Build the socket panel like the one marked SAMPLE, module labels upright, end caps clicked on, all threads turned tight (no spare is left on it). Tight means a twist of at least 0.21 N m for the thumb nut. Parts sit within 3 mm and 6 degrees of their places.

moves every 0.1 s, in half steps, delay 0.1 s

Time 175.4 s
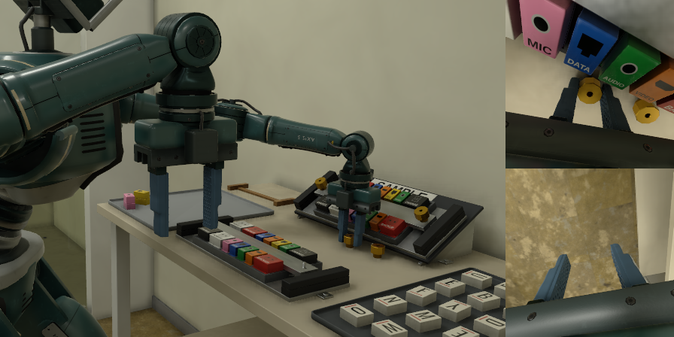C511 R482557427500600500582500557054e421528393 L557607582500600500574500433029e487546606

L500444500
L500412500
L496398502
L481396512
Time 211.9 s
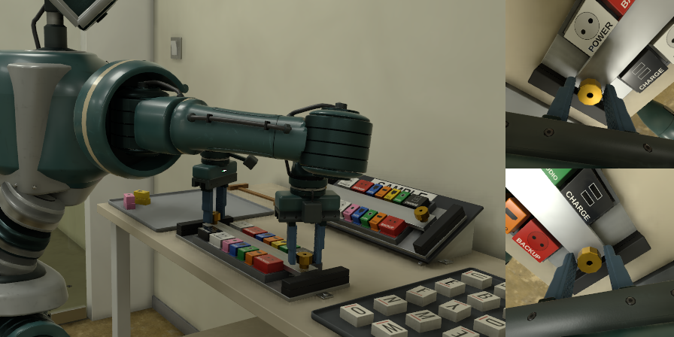C511 R526600523500600500593500536037e528532449 L481599590500600500466500406037e419540632

R502500500500388498500 L500500500502388499500
R500500500500388498500 L500500500502388499500
R500500500500390500500 L498500500500388500500
R500500500498404500482 L498500500500400500482
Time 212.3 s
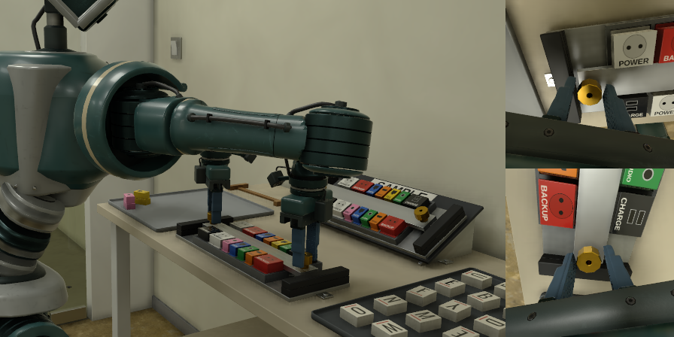C511 R526600523500600500540500592037e528532449 L480599590501600500544500410037e418541632

R500500500500476500500 L500500500500476500500
R500500500500558500500e502496500 L502500500500560500500
R501500502502604500500 L502500500500606500500
R501500502502612500500 L502500500500614500500
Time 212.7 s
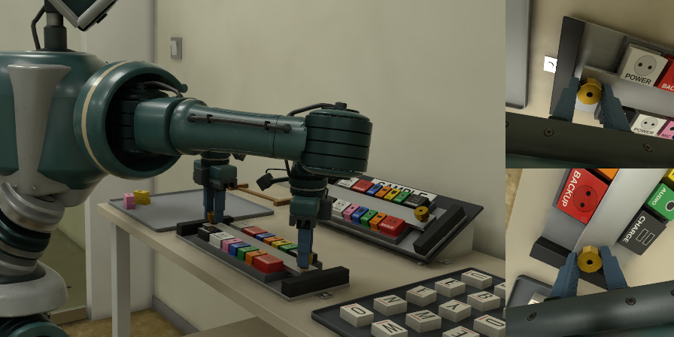C511 R526600523500600500539500592029e528531449 L480599590500600500544500410029e418541632

R501500502502614500500 L502500500500614502500
R501500502502614500500 L502500500498614501500
R501500502502614500500e502498500 L502500500498616501500
R501500502502612500500 L502500500498616500500
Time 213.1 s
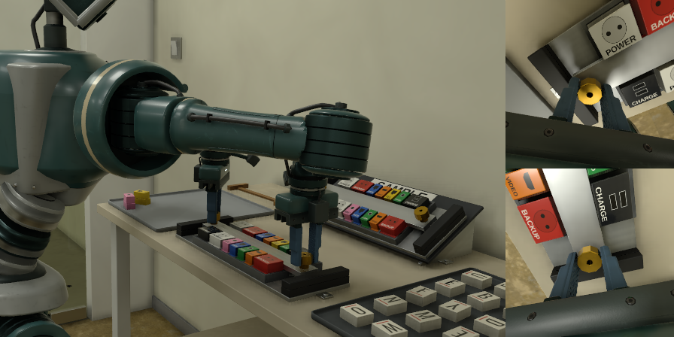C511 R526600522500600500593500536029e528532449 L480599590500600500465500406029e419539632

R501500502502612500500 L502500500498614500500
R501500502502614500500 L502500500498614501500
R501500502502614500500 L502500500498614501500
R501500502502614500500e502496500 L502500499498614501500
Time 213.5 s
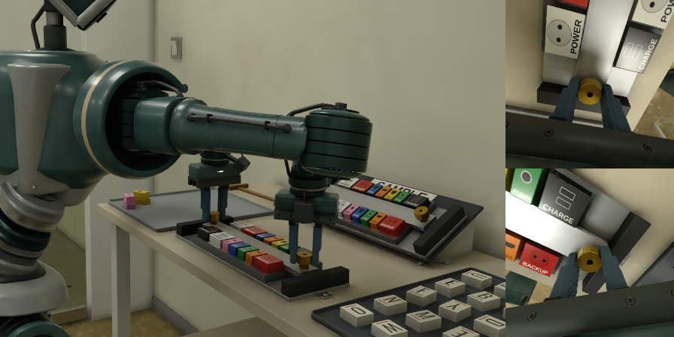C511 R526600522500600500591500458029e528532449 L480599590500600501408501461029e419538632

R501500502502614500500 L502500499498614501500
R501500502502614500500 L500500498498616501500
R501500502502612500500 L500500500498616501500
R501500502502608500500 L500500500497612503500
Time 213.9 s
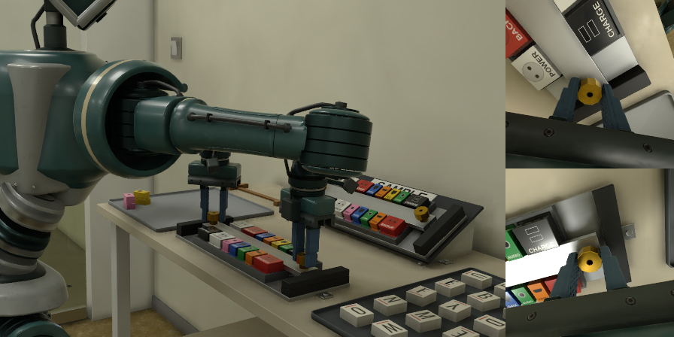C511 R526600523500600499533499406029e528532449 L480599590501600500409501541029e419537632

R501500502502592500500 L500500500500592502500
R500500502502570500500 L500500498500570502500
R498500501501548502500 L500500498500550500500
R498500501501532502500 L502500500500532500500
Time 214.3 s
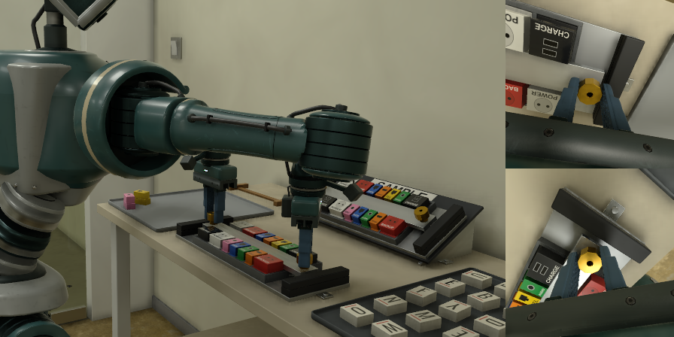C511 R526600523500600500476500403027e528533449 L480599590500600500448500585028e419536632

R498500501502518500500 L502500500500516500500
hold
L502500500500502500490
hold
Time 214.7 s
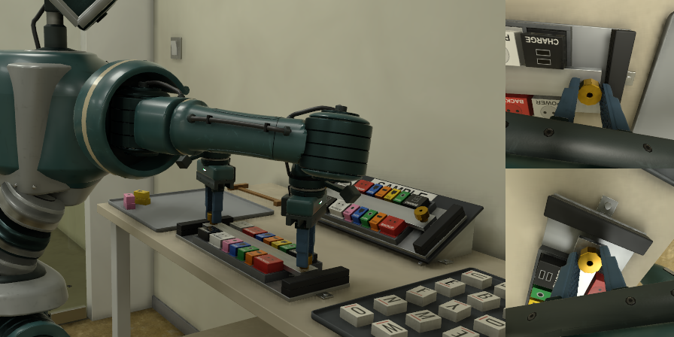C511 R526600522500600500466500406027e528533448 L480599590500600500457500590027e419536632

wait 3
L502500500500526500500
L502500500500548500500
L502500500500550500500
L502500500500536500500
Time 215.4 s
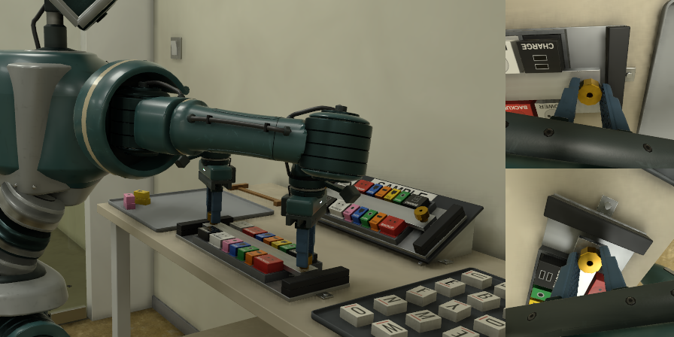C511 R526600522500600500466500406027e528533448 L480599590500600500475500597027e419536632

L502500500500520500500
L502500500500510500500
hold
hold
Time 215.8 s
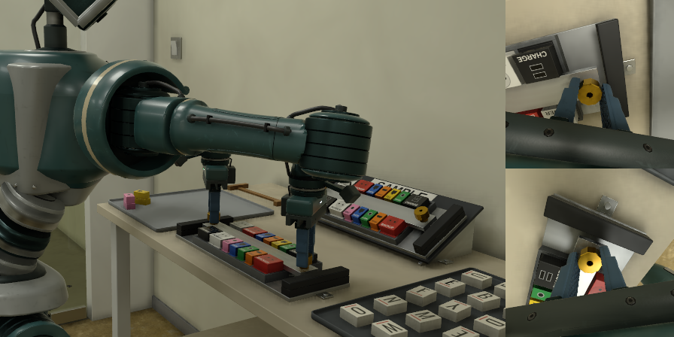C511 R526600522501600500466500406027e528533448 L480599590500600500485500599027e419536632

R498500501501502502517 L502500500500504500517
hold
R500500502500502500500
hold
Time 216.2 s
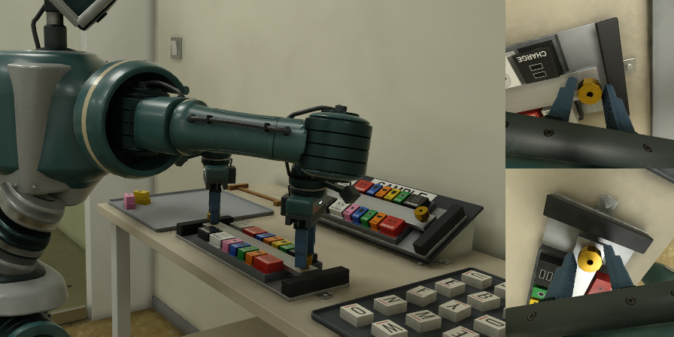C511 R526600523500600500465500406044e528533449 L481599590500600500487500599044e419536632

R500488500e500490500 L498488500e500500502
R500466498 L498468500e500478502
R500442500 L500446500e500466502
R498424500 L502426500
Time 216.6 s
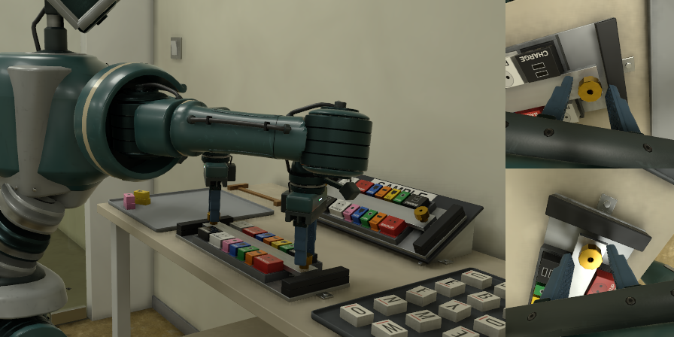C511 R526596523500600500465500406044e528530448 L480595590500600500487500599044e419532633

R500416500 L500418500
R500414498 L500416500
R500422498 L500426500
R500440500 L502442500
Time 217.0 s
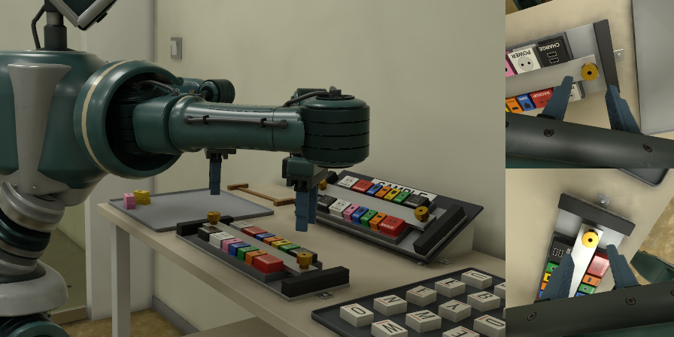C511 R526578523500600500465500406044e527527448 L480578590500600500487500599044e419524632

R500462500 L500464500
R500484500
L500498500
hold
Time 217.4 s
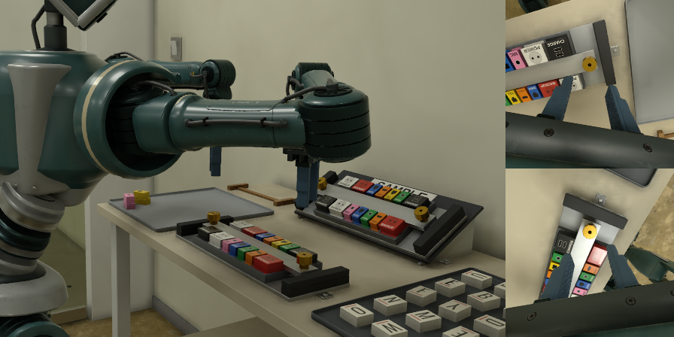C511 R526572523500600500465500406044e527526448 L480572590500600500487500599044e419522632

hold
hold
hold
hold
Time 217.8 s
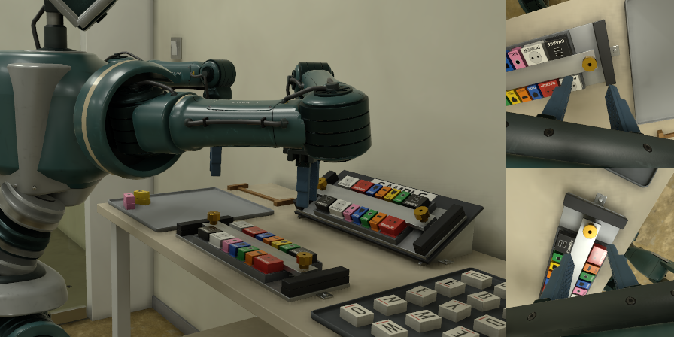C511 R526572523500600500465500406044e527526448 L480572590500600500487500599044e419522632

hold
hold
hold
hold
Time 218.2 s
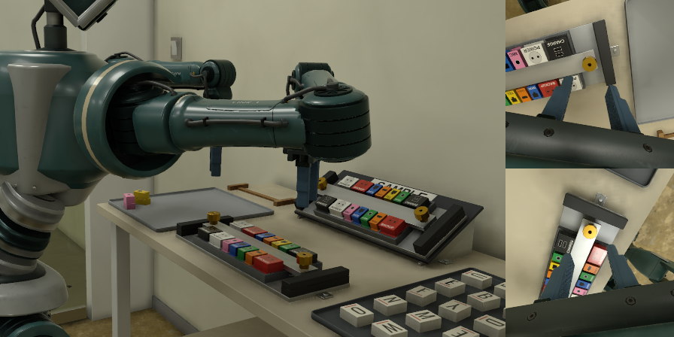C511 R526572523500600500465500406044e527526448 L480572590500600500487500599044e419522632

done
